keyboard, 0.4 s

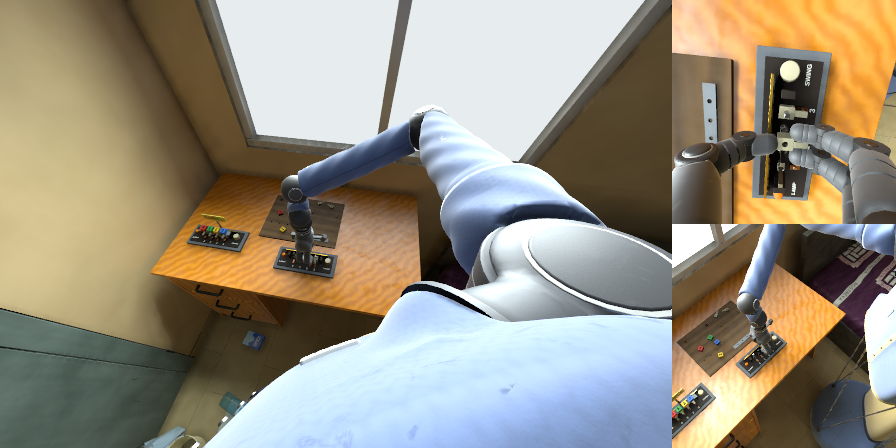R -119 846 470, 1 100 -1, -16 -1 -99, 13, tips 0 -19 158, 15 16 160, -15 17 160. Base. Head -30 53. Camera 1666, 0 80 60, 100 0 0

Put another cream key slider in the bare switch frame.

> a1 f9 s1 x13 middle 0 -1 0
